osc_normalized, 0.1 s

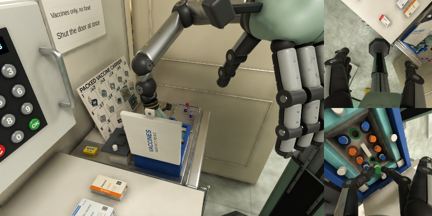R 423 -310 113, -15 28 -95, -49 82 32, 13, tips 0 -16 145, 23 97 134, 0 14 147, -23 96 134. L 408 62 526, 0 0 -100, 0 -100 0, 126, tips 0 76 145, 23 -74 147, 0 -74 147, -23 -74 147. Base. Camera 595 230 665, -26 -78 -57, -95 31 1

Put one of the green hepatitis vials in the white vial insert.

[-0.002, -0.002, -0.034, 0.000, 0.000, 0.000, 1.00, 0.000, 0.000, 0.000, 0.000, 0.000, 0.000, 0.000, 0.000, 0.000, 0.000, 0.000, 0.000, -0.002, -0.003, 0.001, 0.000, 0.000, 0.000, -1.00, 0.000, 0.000, 0.000, 0.000, 0.000, 0.000, 0.000, 0.000, 0.000, 0.000, 0.000, 0.000, 0.000, 0.000, 0.000]
